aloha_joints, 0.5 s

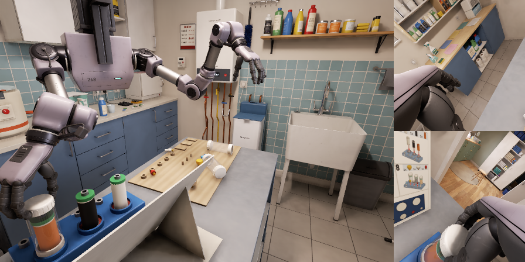R joints 39 -4 75 -32 -90 47, 640 -319 184, 0 1 -100, 62 -79 0, 49, tips 15 13 124, 23 77 125, 5 77 125, -12 43 56, -28 40 51. L joints 57 26 95 27 -115 2, 592 425 424, 0 0 -100, -100 0 0, 96, tips 15 12 123, 26 -105 124, 5 -106 125, -16 -106 122, -40 -102 103. Torso joints 795. Base. Camera 1157 -263 496, -75 58 -33, 61 79 1
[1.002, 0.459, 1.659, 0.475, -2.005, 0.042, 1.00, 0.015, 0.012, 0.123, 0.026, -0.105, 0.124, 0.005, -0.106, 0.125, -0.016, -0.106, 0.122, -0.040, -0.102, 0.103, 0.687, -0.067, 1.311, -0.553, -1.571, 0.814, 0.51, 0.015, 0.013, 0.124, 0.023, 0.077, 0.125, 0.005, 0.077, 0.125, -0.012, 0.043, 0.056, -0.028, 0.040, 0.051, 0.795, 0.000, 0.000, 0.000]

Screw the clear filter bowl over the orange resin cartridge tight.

[1.001, 0.460, 1.660, 0.477, -2.006, 0.044, 1.00, 0.015, 0.012, 0.123, 0.026, -0.105, 0.124, 0.005, -0.106, 0.125, -0.016, -0.106, 0.122, -0.040, -0.102, 0.103, 1.004, -0.095, 0.666, -0.684, -1.872, 1.807, 0.36, 0.017, 0.037, 0.120, 0.022, 0.066, 0.123, 0.005, 0.066, 0.122, -0.012, 0.042, 0.056, -0.027, 0.040, 0.051, 0.795, 0.000, 0.000, 0.000]
